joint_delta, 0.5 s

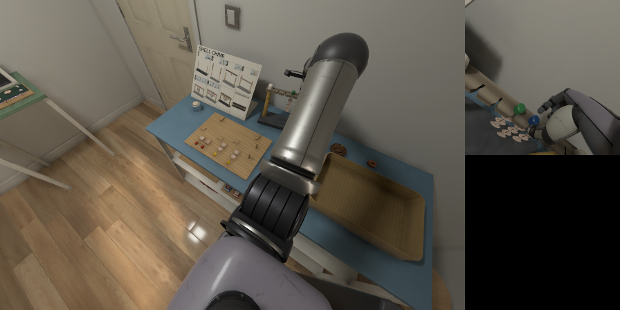R joints 171 55 -71 68 149 18 -146, 187 -764 1029, 4 -5 -100, 2 -100 6, 15, tips 13 20 104, 13 58 106, 5 37 61, -8 34 55. Torso joints 832. Base. Head -55 58. Camera 89 -60 1490, 30 -43 -85, -82 -57 0

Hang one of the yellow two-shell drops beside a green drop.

R401424494571552481665501t500499500i500500500m500500501r500500500 B500500500
